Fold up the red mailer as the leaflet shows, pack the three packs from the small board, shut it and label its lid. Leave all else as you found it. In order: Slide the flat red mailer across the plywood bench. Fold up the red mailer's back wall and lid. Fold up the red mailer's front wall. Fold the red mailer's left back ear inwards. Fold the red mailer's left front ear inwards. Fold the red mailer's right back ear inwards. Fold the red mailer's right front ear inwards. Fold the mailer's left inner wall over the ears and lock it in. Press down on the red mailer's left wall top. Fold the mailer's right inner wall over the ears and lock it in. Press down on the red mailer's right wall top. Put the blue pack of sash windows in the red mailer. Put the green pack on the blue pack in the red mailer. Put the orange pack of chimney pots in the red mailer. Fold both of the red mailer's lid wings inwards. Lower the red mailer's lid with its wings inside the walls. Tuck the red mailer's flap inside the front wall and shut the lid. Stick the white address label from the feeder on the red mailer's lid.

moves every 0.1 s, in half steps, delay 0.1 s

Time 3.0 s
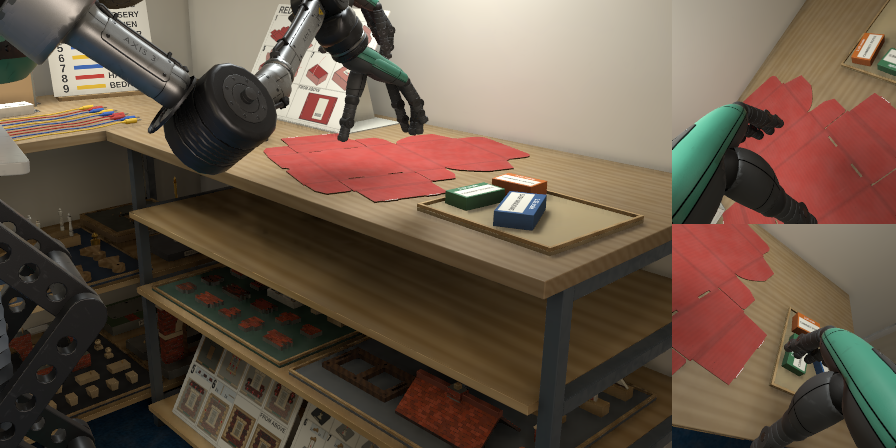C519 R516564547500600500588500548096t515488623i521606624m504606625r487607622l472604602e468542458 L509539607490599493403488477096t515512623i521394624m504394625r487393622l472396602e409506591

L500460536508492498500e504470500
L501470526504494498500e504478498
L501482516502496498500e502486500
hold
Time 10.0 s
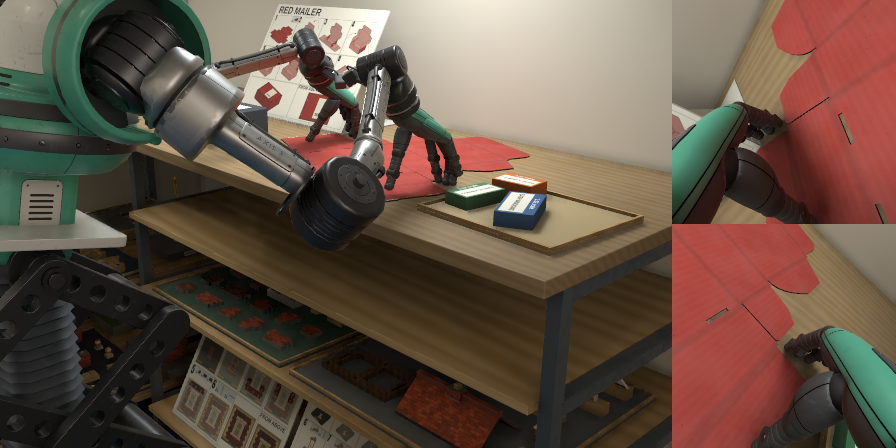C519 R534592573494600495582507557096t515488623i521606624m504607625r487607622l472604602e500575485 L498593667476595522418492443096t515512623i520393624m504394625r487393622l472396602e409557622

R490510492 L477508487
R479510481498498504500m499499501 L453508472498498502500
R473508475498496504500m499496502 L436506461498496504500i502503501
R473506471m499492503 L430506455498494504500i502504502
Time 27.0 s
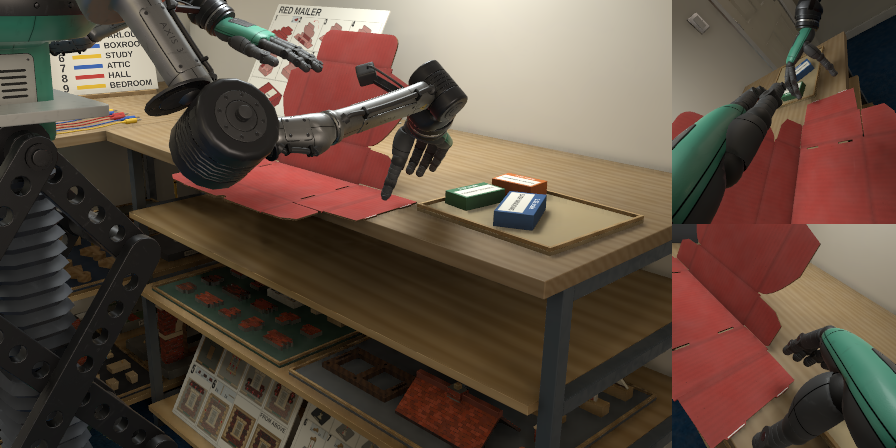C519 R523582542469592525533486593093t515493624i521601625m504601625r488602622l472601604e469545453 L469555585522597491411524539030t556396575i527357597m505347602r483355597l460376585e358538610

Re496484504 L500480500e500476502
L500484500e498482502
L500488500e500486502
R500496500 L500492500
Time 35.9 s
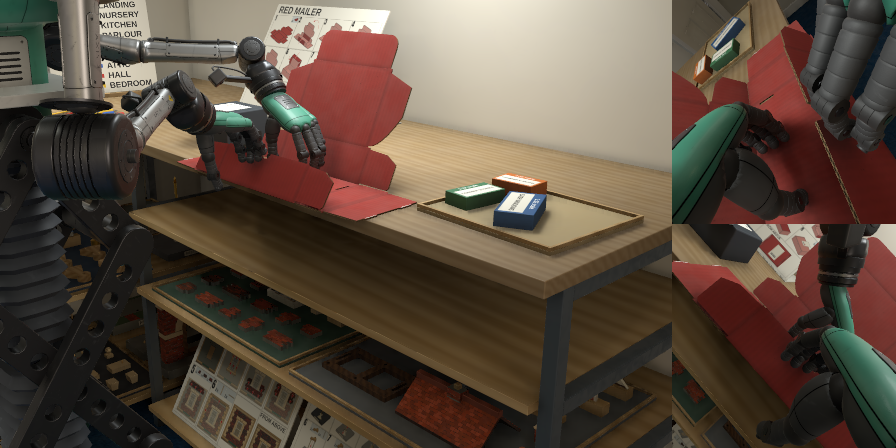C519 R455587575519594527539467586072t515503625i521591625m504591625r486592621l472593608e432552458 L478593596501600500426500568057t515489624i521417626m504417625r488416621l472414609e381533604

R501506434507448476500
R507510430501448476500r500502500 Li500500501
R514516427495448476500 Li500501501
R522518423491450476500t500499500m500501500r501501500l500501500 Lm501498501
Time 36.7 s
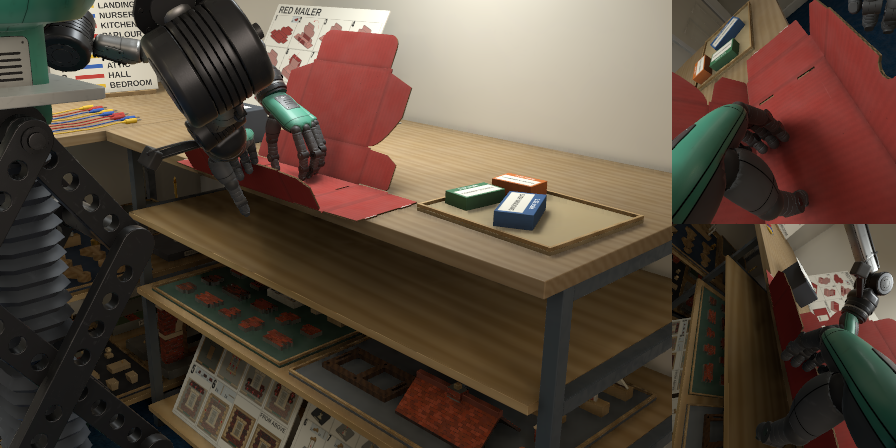C519 R462588545524590537471470591076t515501625i521593625m504593625r487594621l472594607e471523429 L478593596500600500426500568058t515489624i521416625m504417625r488416621l472414609e381533604

R571446449465516526500t500495500i500504500m500504500r500504500l500504498 Li500502500
R572442452463520528500t500497500r500503500l500503499
R573442450463520528500t500494500i500506500m500506500r500506500l500505498 Lt493501499
R566446453467518526500i500504500
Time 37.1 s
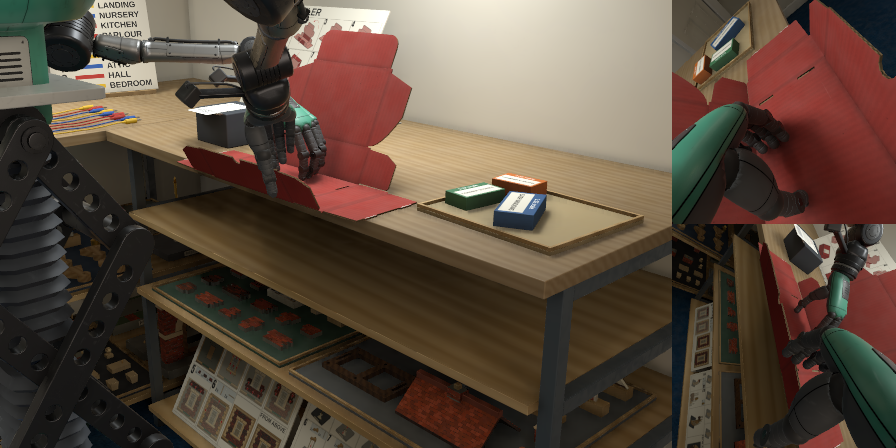C519 R476576533510599512485489598086t515496625i521598625m504597625r488598622l473598606e484500428 L478593596500600500426500568058t515490624i521417625m504417625r488416621l472414609e381533604

R541464472479510517500
R516486491492504508500
Li500502500
R504502502 Lt494500500
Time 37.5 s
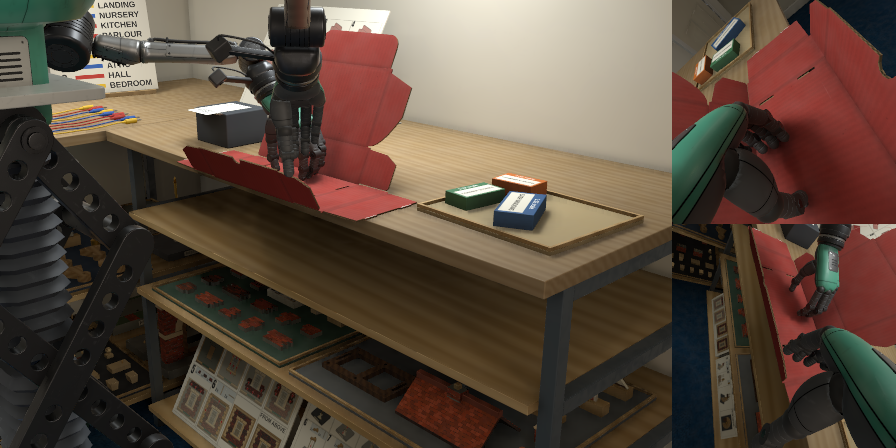C519 R482570527500600500493500600094t515492624i521601625m504601625r488602622l473599605e485490426 L478593596501600499426501568058t515490624i521417625m504417625r488416621l472414609e381533604

R506500504t500502500i500498500m500498500r500498500l499500500 L492524506t493503500i500499500m500495501r500498500l500498500
R515488515500496500500t500506501i500497501 L489494511t493505500i500498500m499494501r500497500l501500501
R525476525500492500500t500501500i500498500r500498500l500499501 L485458515t494505500r500498500l500498500
R529470527500490500500t500503500i500498500m500499500r500497500 L489424515t502506500i500495500m500494500r500495500l500496499
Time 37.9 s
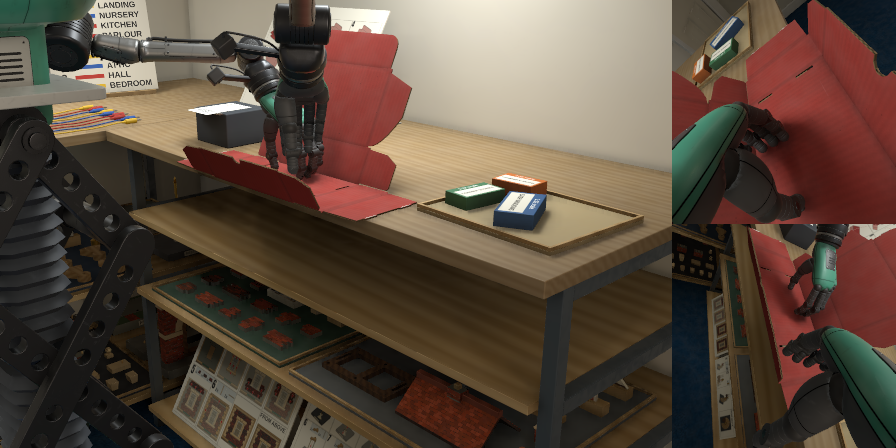C519 R484568529500600500491500600088t515496625i521599626m504599625r488600622l472598606e486490427 L477591597500600500426500568064t509493624i521415625m504412626r488414621l473413609e380533605

R527468525500490500500t500513502i500493501m500496500r500495500l500498501 L487410513t505502501i500496500m501499500r500497500l500498500
R527468525500490500500t500503500i500498500r500496500 L488410509t505505501i500493500m501496500r500493500l500495499
R527468527500488500500t500503500i500499500m500499500r500496500l500497501 L487414511500500500500t503502500i500497500m500499499r500497500
R522474537500486500500t500512500i500494500m500497500l500498501 L483426523500494500500t502506500i500493500m500494499r500493500l500493497
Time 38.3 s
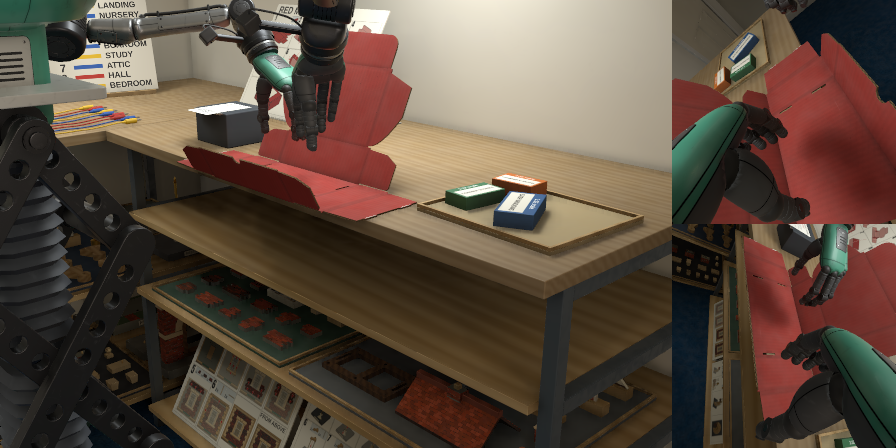C519 R490562535500600500483500599078t515502626i521594626m504596625r488595621l472596607e488494430 L475573600500600500427500568075t514498625i521409625m504408626r488408622l472408608e376529610

R516482549500486500500t500499499i500499499m500495500r500496500l500498501 L474444537500486502500t501503500i500496500m500497500r500496500l500495498
R503492566500482500500t500498499i500499499l500498501 L461468554500476502500t500506500i500494500m500494500r500494500l500494497
R496500582500480500500t500496499i500499499m500495500r500496500l500496501 L451488570498466500500t500503500i500498500m500498500r500498500e435486523
R490504590500478500500i500499500m500499500l500497501 L444498577498460500500t500505500i500496500m500496500r500496500l499496498
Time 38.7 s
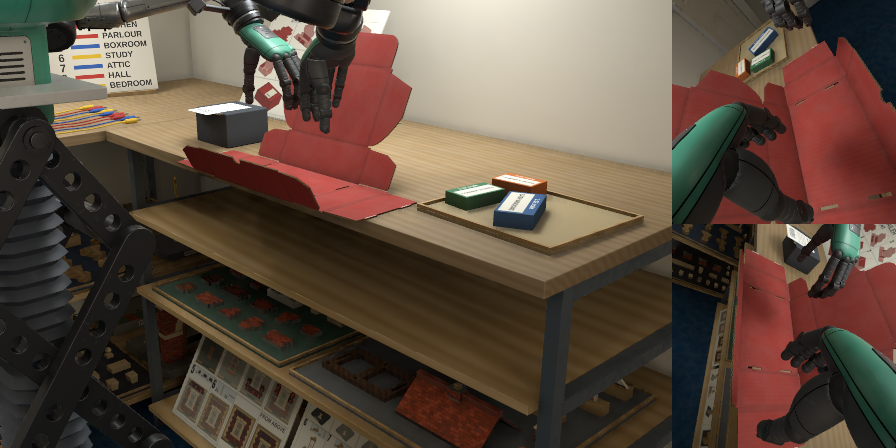C519 R493558547500600500471500596073t515503625i521592625m504591625r488591621l473593608e492503439 L468563609500600500418500558086t515504624i521402626m504403625r488402622l473404606e370526615

R487506591500476498500t500512500i500494501m500497500r500496500l500497501 L442500579500460500500m500497500
R488506589500476498500t500502500i500495500m500497500 L442504579500460500500t500504500i500496500m500495500r500495500l499494497
R490506590500476498500t500502500i500497500m500498500r500496500l500496501 L444504579500460500500i500497500
R490506590502476500500t501513499i500492500m500494500l500497500 L444502579500460502500t500503499i500497499m500496500r500496500l500495497
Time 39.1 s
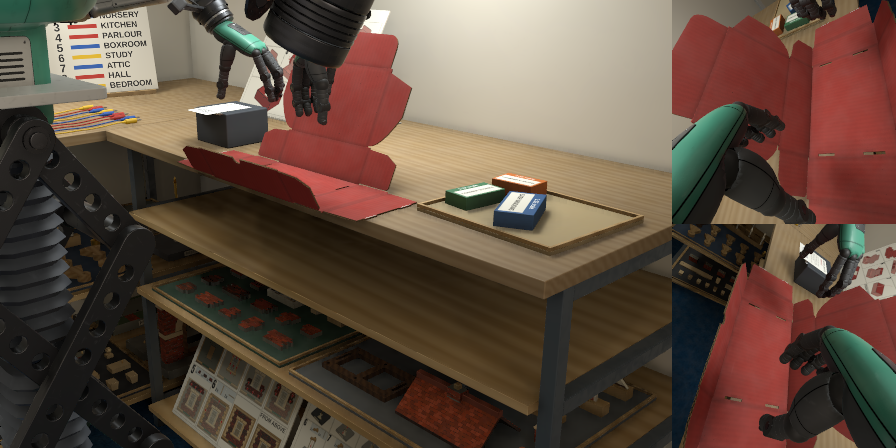C519 R490560566500600499455501589063t515509625i521586626m504588625r488587621l473589609e495514460 L456563626501600499405501531095t515508624i521398625m504398625r488398622l472401605e354523618

R490510588502478500500t500502500i500497500m500496500r500497500l500497500 L446504577500460502500m500498500r500498500
R490522576500482498500t500505500i500495500 L457514568500466500500t500503499i500496499m500497500r500497500l499496498
R491538560500486498500t499494500i500501500 L473528557500474500500l499496498
R496564534502492500500e486514539 L494546540502484500500l499496498
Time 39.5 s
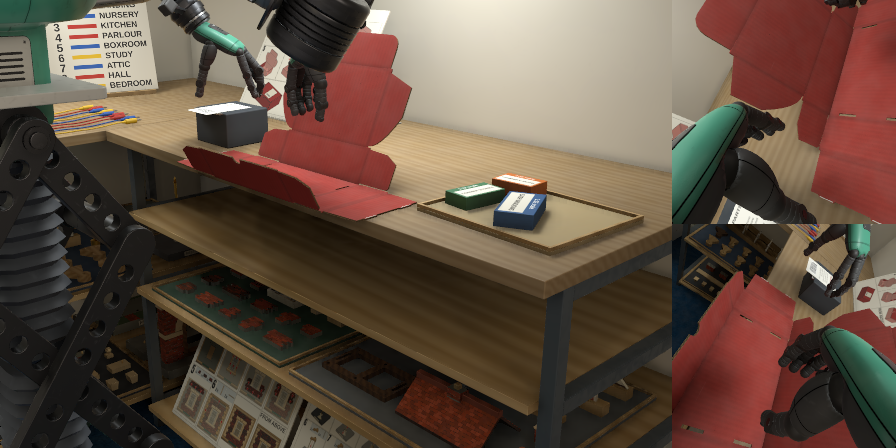C519 R488564583500600499442501581053t515514625i521581626m504584625r488584621l473586609e494518482 L446565641501600499400501504096t515511623i521398625m504395625r488394622l472398604e343519618

R499584512502496500500 L513560525502494500500
R502594500 L523570515
R500594498 L527568511
R500580498 L530556501500508500500
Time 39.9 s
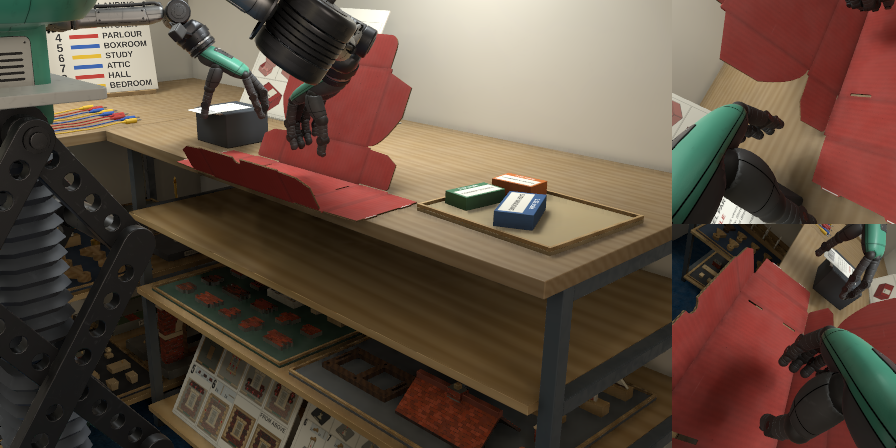C519 R488581586500600499439500579057t515511625i521583626m504584625r488584621l473586609e490522488 L448578647500600499400500500096t515512623i521396625m504394625r488393622l472396602e346523617

R500560498 L530542491500516500500
R502542496 L533528482502522498500
R504528496 L531518474502524498500
R502520494 L521508481500516500500
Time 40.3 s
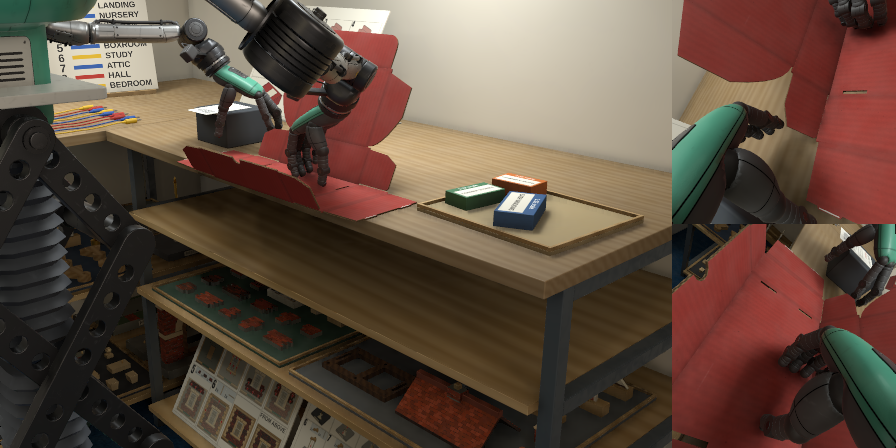C519 R488592586500600500439500580057t515510625i521582626m504583625r488584621l473586609e487527490 L455587645500600500401501512096t515512623i521396625m504394625r488393622l472396602e355527615

hold
Ri500501500 L504502502
hold
L502500500
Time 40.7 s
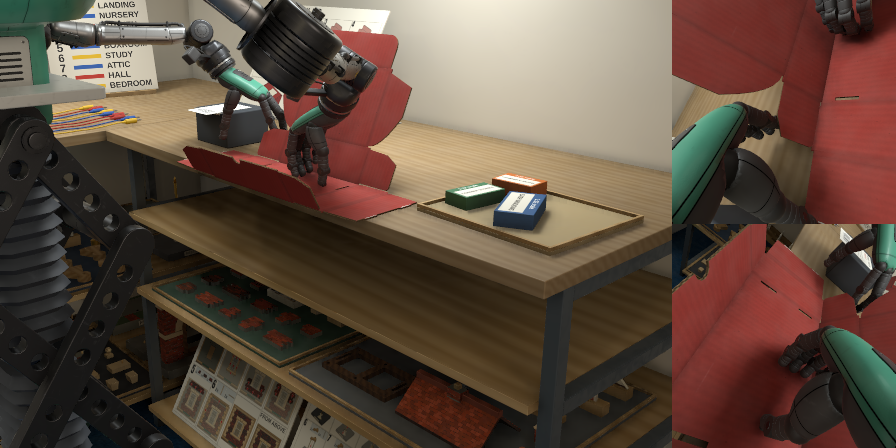C519 R488592586500600500439500580057t515510624i521582625m504583625r488584621l473586609e487527490 L457587643500600499401500517096t515512623i521396625m504394625r488393622l472396602e359528614

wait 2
Ri499501500
hold
Rm499500501
hold
Ri499502500
hold
Rt501500500m500500501
hold
L500500500
Ri500502500 L485498487500498500500
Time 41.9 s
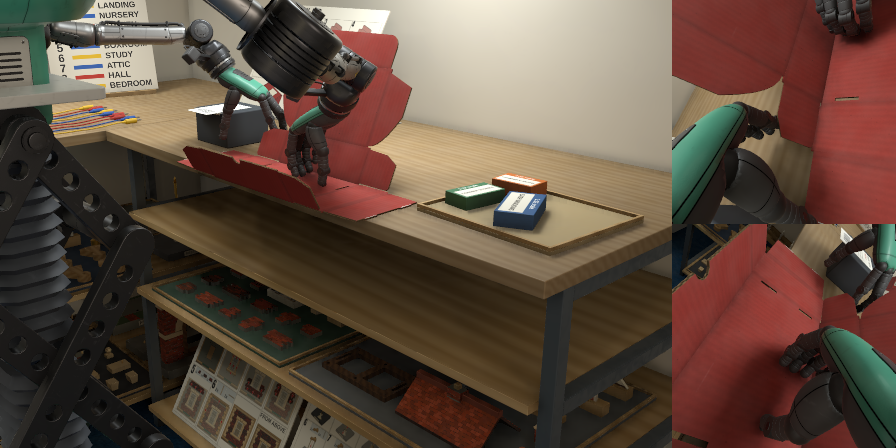C519 R488592586500600501439500579058t515510624i520583625m504583625r488584621l473586609e487527490 L456587643500600500401500517096t515512623i521396625m504394625r488393622l472396602e358528614

L467494470500496500500
L460494456500492500500
Ri501501500m499500501 L464496450500490502500
L479498445498492502500
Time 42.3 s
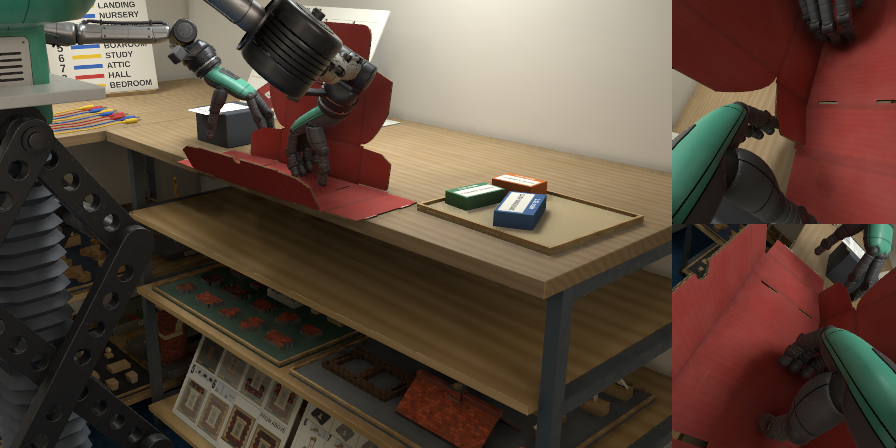C519 R488592586500600501439500579058t515510624i520583625m504583625r488584621l473586609e487527490 L450586636501600500401501512096t515512623i520395624m504394625r488393622l472396602e349528614

Rt500501500 L491498441496492502500
L503500440494490500500
L511502440492486500500
Rl499500500 L521504441492476502500i501498499
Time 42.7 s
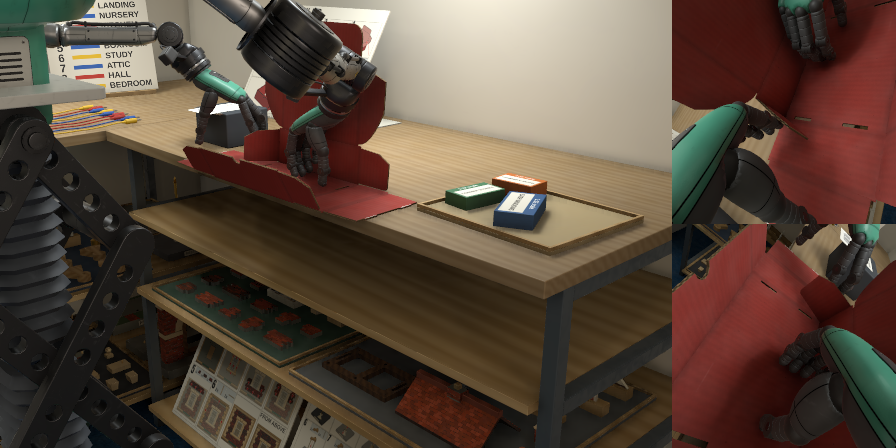C519 R488592586500600501439499579058t515510624i521584625m504583625r488584621l473586609e487527490 L448585623501600497400501504096t515512623i520395625m504394625r488393622l472396602e342528612

Ri500500501m499500501 L529504443492464502500i502497499
L537504448492456500500
Ri500499500 L540508454492454498500
L544510462494454498500i501497499
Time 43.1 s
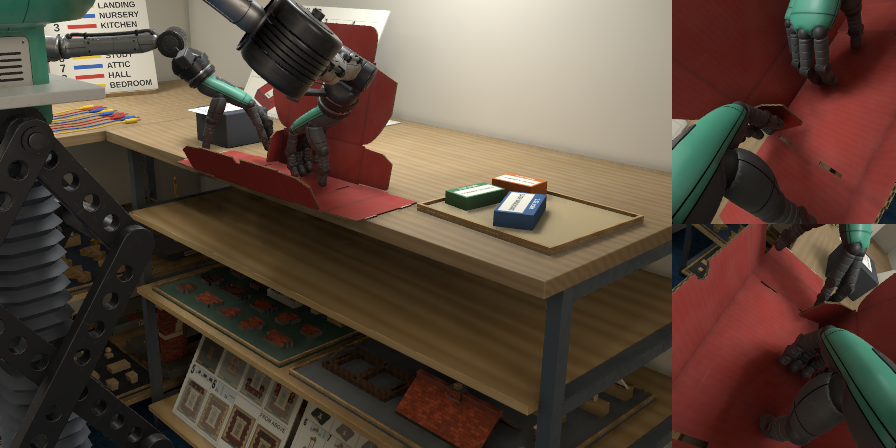C519 R488592586500600501439499579058t515510624i521584626m504583625r488584621l472585609e487527490 L454586611502600492403500477096t515512623i521395624m504394625r488393622l472396602e344534606

L548514470494456498500i501497499
L547516478494462498500
L541514484496468498500
L513494481498478500500
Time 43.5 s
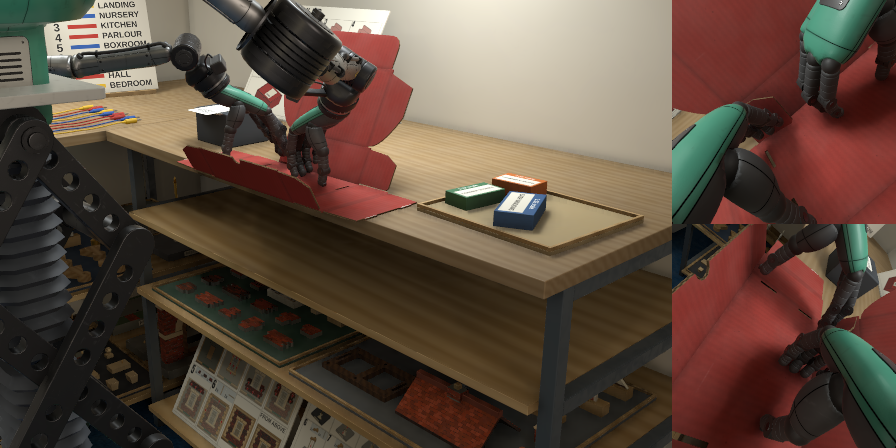C519 R488592586500600501439499579058t515510624i521584625m504583625r488584621l472586609e487527490 L463588605507599488414500449096t515512623i522392624m504394625r488393622l472396602e352543596

Rt501502500m499501501 L483468475i500501500
Rt501502501i500498500 L473440485
L476420499
L474420505500506502500i499500500
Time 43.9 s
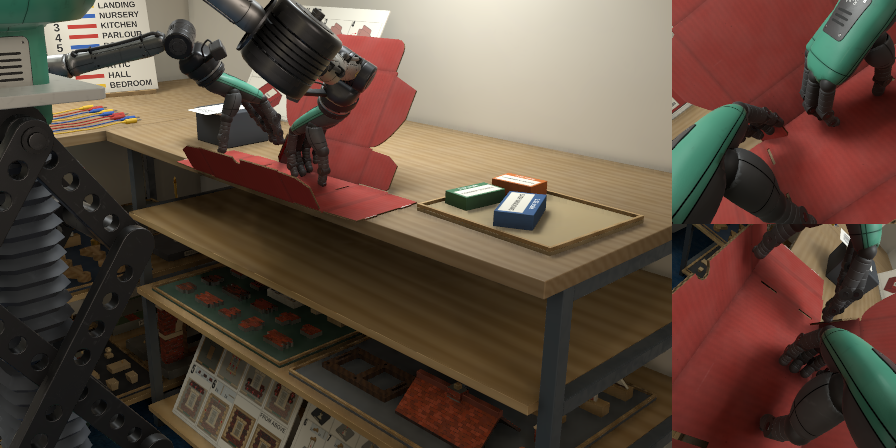C519 R488592586500600501439499579058t515510624i521583625m504583625r488584621l472586609e487527490 L460579601509599488418501443096t515512623i522394624m504394625r488393622l472396602e352545593

L466432504502512502500
L446458501504522502500
L426482494506532502500e416454534
L414496492506538502500
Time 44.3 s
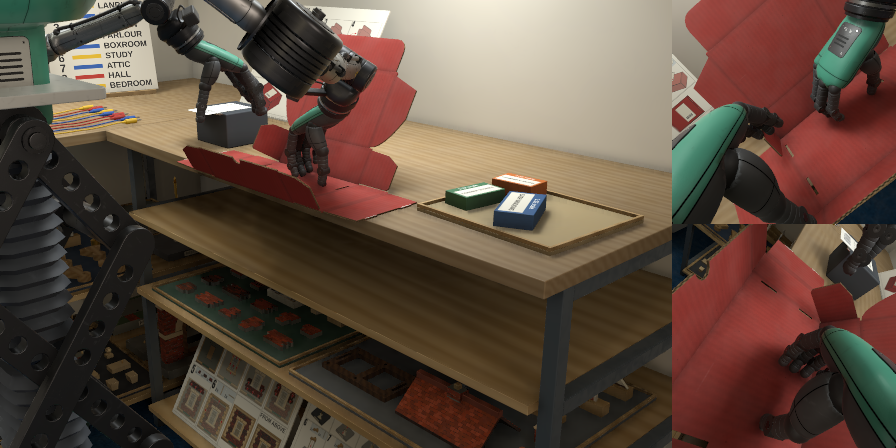C519 R488592586500600500439500579057t515511625i521583625m504583625r488584621l472586609e487527490 L450567601507599490412501453096t515512623i521394624m504394625r488393622l472395602e345541598

L410502492506542502500
L408506489506544504500
L410506490506542504500
Rt501502499 L422504492506536502500
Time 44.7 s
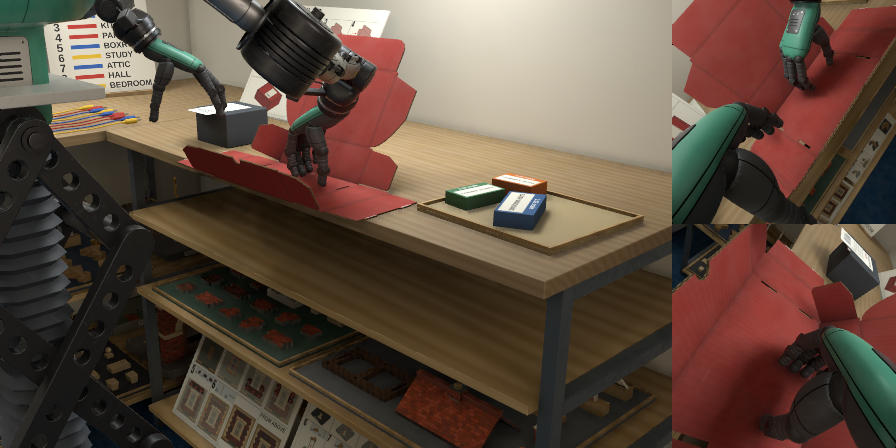C519 R488592586500600500439500579057t515510625i521583625m504583625r488584621l472586609e487527490 L430567599503600494402502481096t515512623i521394624m504394625r488393622l472395602e323525605

L434504493506530502500
L442506493504528502500
L450508490502528502500e468440496
L454514492502524502500e456512452
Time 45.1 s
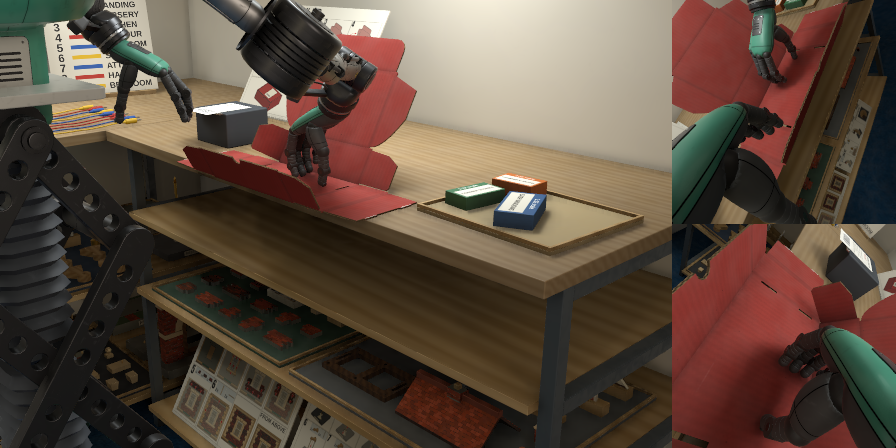C519 R488592586500600501439499579058t515510624i521583625m504583625r488584621l472586609e486527490 L416568597501600498400501504096t515512623i521394624m504394625r488393622l472395602e312498612

Ri500500501 L454524496502520502500e457528444
Rt501502501 L472546497502514502500e487510481
Rt501502501 L492572496502508502500e512518505
Rm500501501 L508588498e518548497
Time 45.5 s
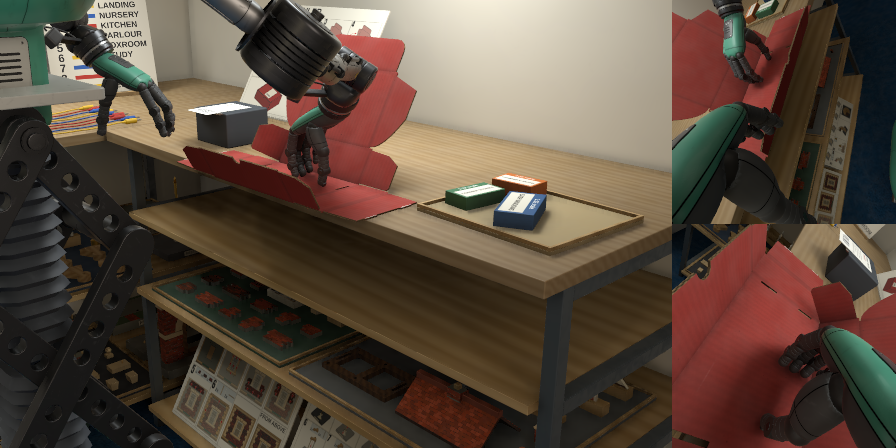C519 R488592586500600501439499579057t515511624i521583626m504583625r488584621l472586609e487527490 L408576595501600499401501516096t515512623i521394624m504394625r488393622l472395602e305501604

L514586497
L512554495
Ri500500499
L502502500
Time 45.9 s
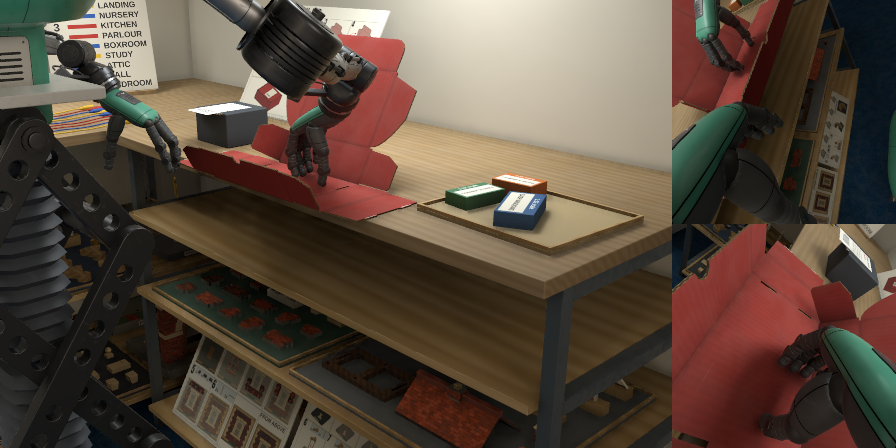C519 R488592586500600501439499579057t515511624i521583626m504583626r488584621l472586609e487527490 L410590594500600500401500517096t515512623i521394624m504394625r488393622l472395602e308512602

hold
Rm500500501
Rt500501500 L502500502
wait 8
Rt499501500 L519494519
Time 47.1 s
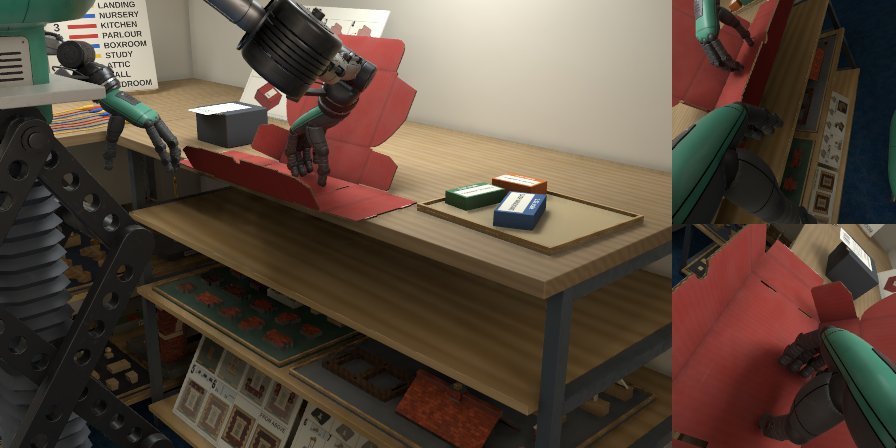C519 R488592586500600501439499580057t515511624i521583625m504583625r488584621l472586609e487527490 L410590594500600500401500517096t515512623i521394624m504394625r488393622l472395602e308512601

L536486538
Rm499500501 L546484546500498500500
L548488546500496500500
L550490545
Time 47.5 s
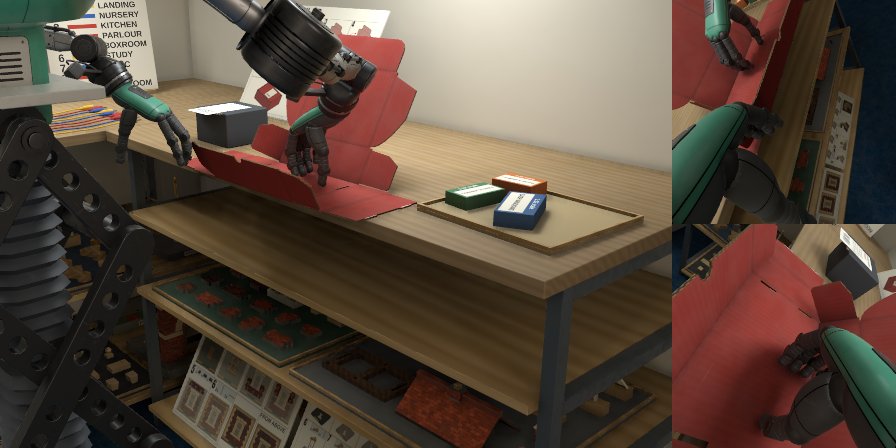C519 R488592586500600501439499580057t515510624i521583625m504583625r488584621l472586609e487527490 L416588600500600500401500517096t515512623i521394624m504394625r488393622l472396602e312515603

L552490539500498500500
Rm500501501 L559490529498498500500
L561490517496496500500
L556494501496488500500
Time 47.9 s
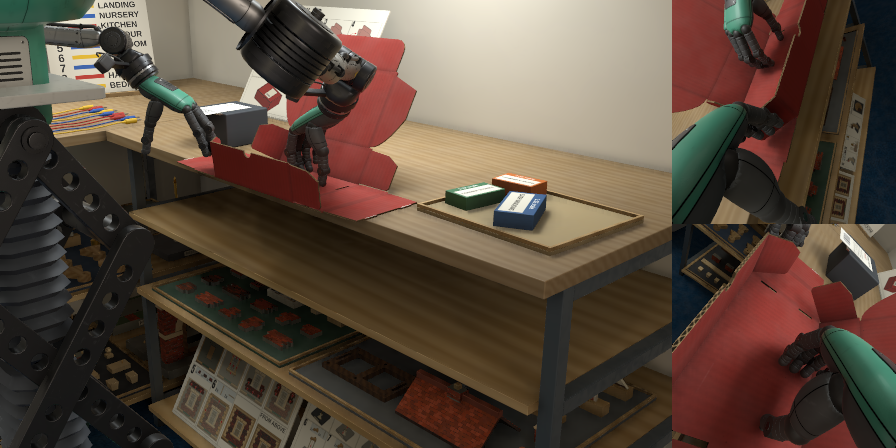C519 R488592586500600501439500580057t515510624i521583625m504583625r488584621l472586609e487527490 L427586608500600499401500515096t515512623i521394624m504395626r488393622l472396602e321523605

L549498482498476500500
Ri499500501 L540500462498466500500
L533502448496460500500
L525506441496456500500
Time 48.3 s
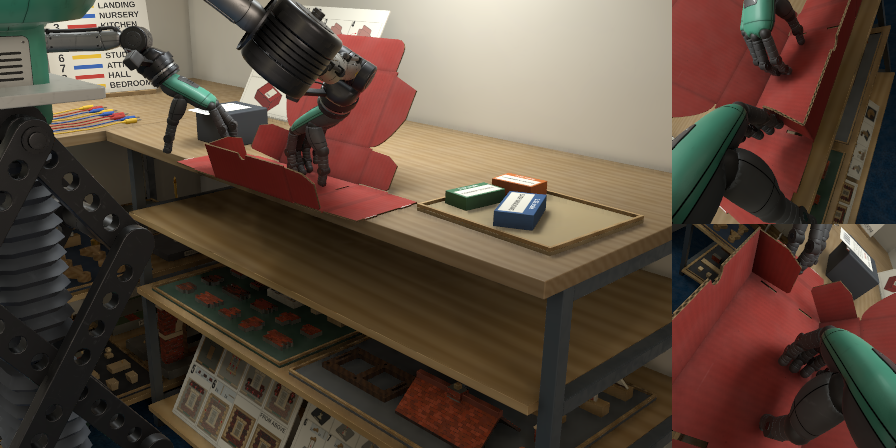C519 R488592586500600501439500580057t515510624i521583625m504583625r488584621l472586609e487527490 L437585604500600497400500500096t515512623i520395624m504394625r488393622l472396602e329532601

Ri499501500 L519510441498456500500
Rm500501501 L511512444498460500500
L505514448498466500500i501499500
L500514452498470500500
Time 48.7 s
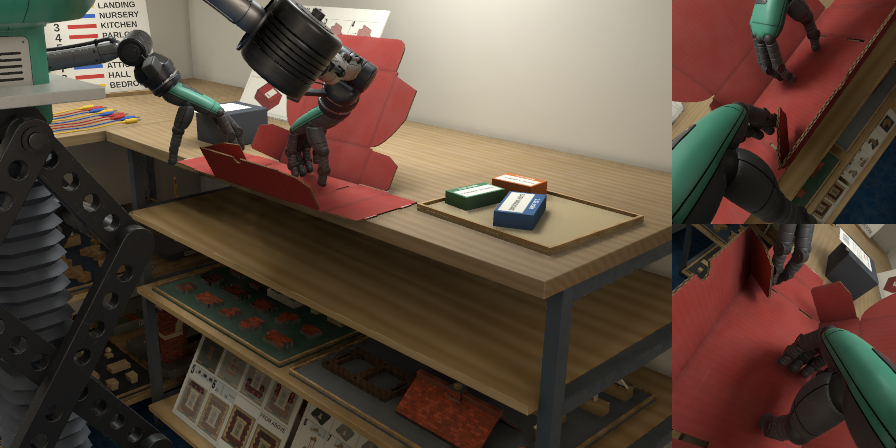C519 R488592586500600501439499580057t515511624i521583626m504583625r488584621l472586609e487527490 L441586592502600495405500469096t515512623i520394624m504394625r488393622l472396602e332543587

L498514456498476500500i501500500
L499510474498484500500i501501500
Rt500501501 L500504490500494500500i501501500
hold
